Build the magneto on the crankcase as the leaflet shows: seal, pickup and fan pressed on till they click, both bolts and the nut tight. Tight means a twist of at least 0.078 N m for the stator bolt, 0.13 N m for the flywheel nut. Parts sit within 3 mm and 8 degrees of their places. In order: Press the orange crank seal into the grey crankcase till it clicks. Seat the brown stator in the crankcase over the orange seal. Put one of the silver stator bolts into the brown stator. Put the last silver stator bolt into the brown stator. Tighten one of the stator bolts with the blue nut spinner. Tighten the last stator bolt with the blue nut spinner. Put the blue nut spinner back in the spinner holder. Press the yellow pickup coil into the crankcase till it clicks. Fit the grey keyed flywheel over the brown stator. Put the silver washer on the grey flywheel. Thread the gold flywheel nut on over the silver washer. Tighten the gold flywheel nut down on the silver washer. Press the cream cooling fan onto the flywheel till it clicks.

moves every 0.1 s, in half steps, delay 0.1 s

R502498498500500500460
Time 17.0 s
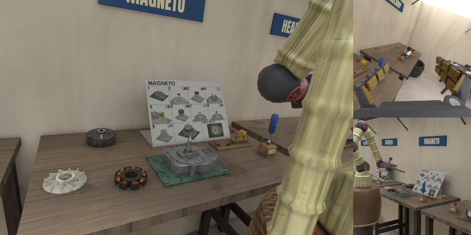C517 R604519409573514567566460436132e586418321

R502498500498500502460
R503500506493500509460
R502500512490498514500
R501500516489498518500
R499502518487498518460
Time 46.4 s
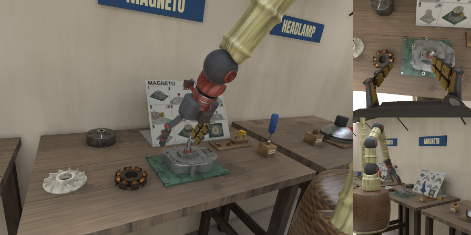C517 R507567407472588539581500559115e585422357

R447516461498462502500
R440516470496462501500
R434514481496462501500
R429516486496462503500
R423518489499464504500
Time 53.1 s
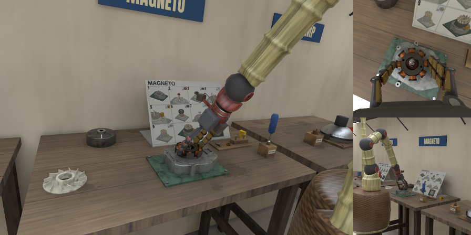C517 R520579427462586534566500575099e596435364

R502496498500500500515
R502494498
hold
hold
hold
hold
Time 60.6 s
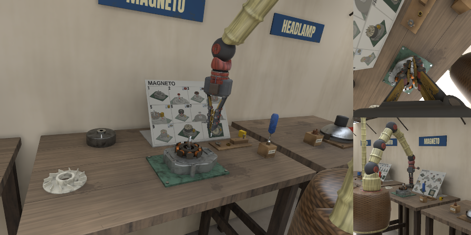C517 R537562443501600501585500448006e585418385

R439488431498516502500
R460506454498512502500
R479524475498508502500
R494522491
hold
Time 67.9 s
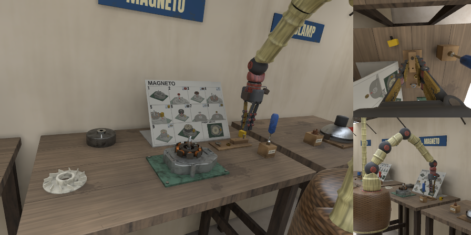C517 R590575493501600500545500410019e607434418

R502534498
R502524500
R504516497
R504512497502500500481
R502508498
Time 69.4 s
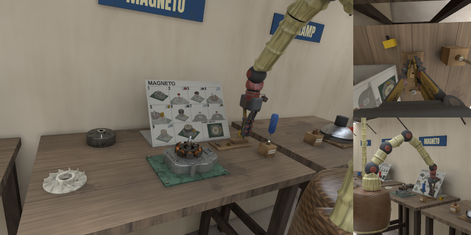C517 R590581493500600500545500411006e606435418

R456438457498508500500
R437450442500508500500
R428460435500508500500
R425466430498510502500
R425466430498512502500
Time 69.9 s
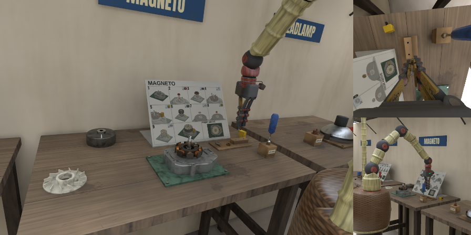C517 R575567480501600501539501408006e600425404

R427466429498512502500
R425466430498512500500
R425466430498514500500
R423464430498514502500
R425464430498514502500
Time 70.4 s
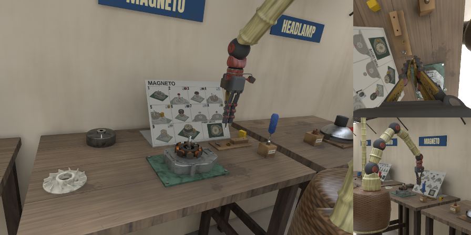C517 R554559461501600501527501404006e594419391

R425464430498514502500
R425466430498512502500
R423466430498512502500
R423468430498514500500
R423470430498514500500
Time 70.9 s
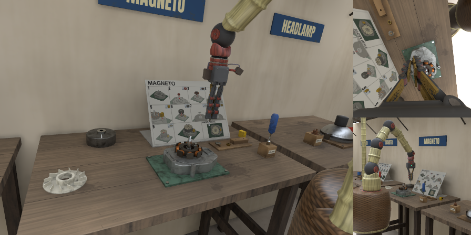C517 R533550442500600501515501401006e588415379

R423486430498512502500
R427508431498510502500
R442544445498510502500
R459570462500508502500
R480572479500506502500
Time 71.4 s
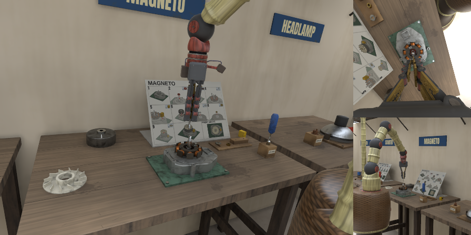C517 R515554426501600500505500400006e578419376

R495554493500504502500
R504528497
hold
R502496498
hold
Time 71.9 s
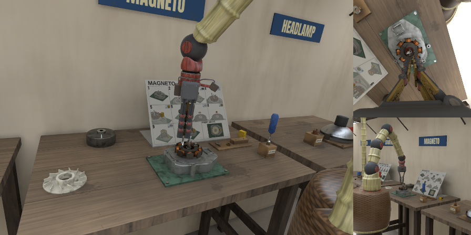C517 R513564424500600501502501400006e575422378

hold
hold
R502500500498500500500
R502504500498500502500
R502506500
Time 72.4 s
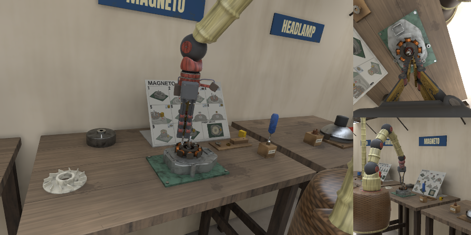C517 R512565424500600500503500400006e574423379

R502506500
R504506497
R504508497
R502512498
R502518498
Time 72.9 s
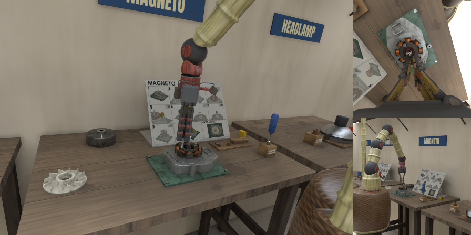C517 R513568424499600500503500400006e573424380

R502518498
R502516500
R502512500
R504508497
R502502498
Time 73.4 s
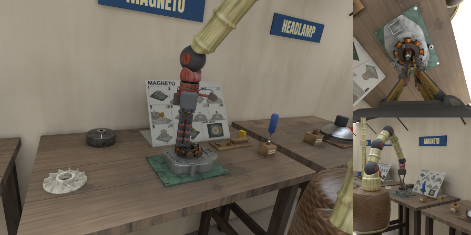C517 R513573424500600499503499400006e570426382

hold
hold
R502496500500500500513
Re487502508
R502494500
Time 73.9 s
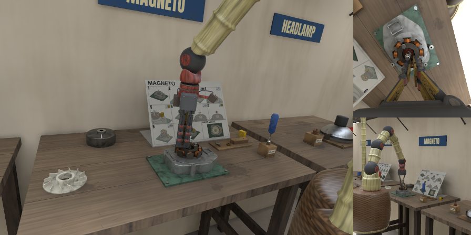C517 R512574424500600499503499400007e570426382

hold
hold
hold
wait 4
R503496495
hold
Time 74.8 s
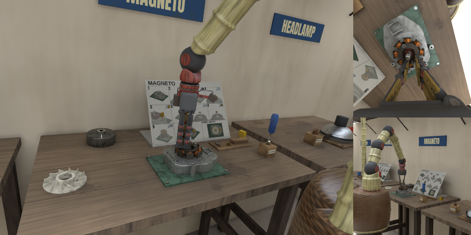C517 R512573425500600500503500400019e570426382

hold
hold
R502466500
R504436499500500502525
R509420503505500505500
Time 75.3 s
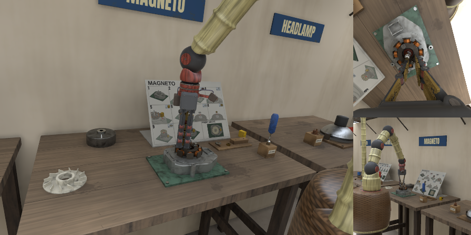C517 R512569425499600500503500400019e574423380

R521426504508498509500
R535444514512496512500
R548466522515494516500
R557480527517494515500
R559482526518494513500
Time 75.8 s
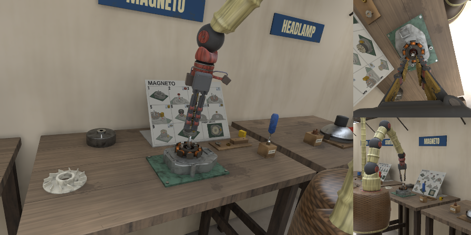C517 R521555428488599509505510401032e590413372

R559482524520494511500
R561482524520494511500
R570480529522492508500
R583476536523492504500e542484485
R594474539520490499500
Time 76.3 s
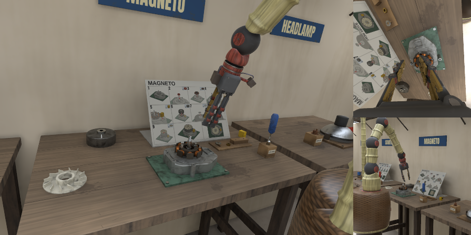C517 R538551436477594527510530405044e604408365

R599474542517490495500
R601476544514490489500
R603474543509490484500
R603472543503490481500
R603474543497492480500
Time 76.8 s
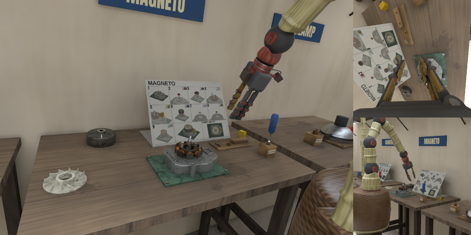C517 R564545448480591536522540411044e614405360

R601476544490492479500
R598476540486490478500
R589478535482492481500
R582480530481492483500
R576482528479494485500
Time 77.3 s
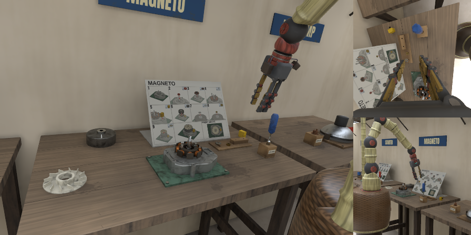C517 R589539458492597523536525410044e618405366

R572482528480494489500
R570486527478494492500
R565494523478494492500
R545510517483496493500
R526524508487498496500
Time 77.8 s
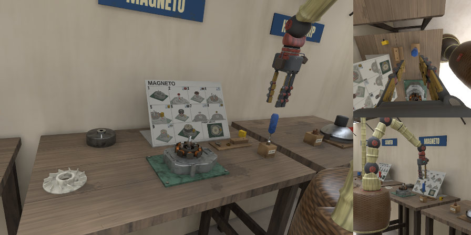C517 R607537466499600504543504410044e619408379

R510518500
hold
hold
hold
hold
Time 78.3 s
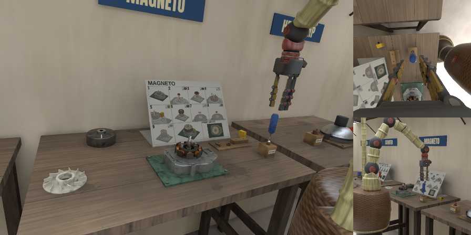C517 R609540466500600500543500410044e619409381

R502500500
R502500500
hold
hold
hold
R499516494500498500500
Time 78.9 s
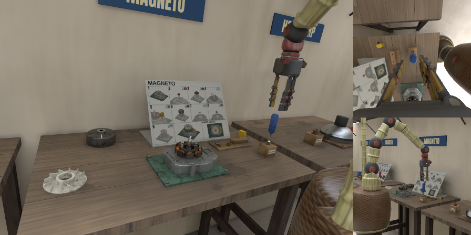C517 R609541466500600500543500410044e619409382

R498536490
R499548492500498500500
R501546496
R502546498
R504546497500500502469
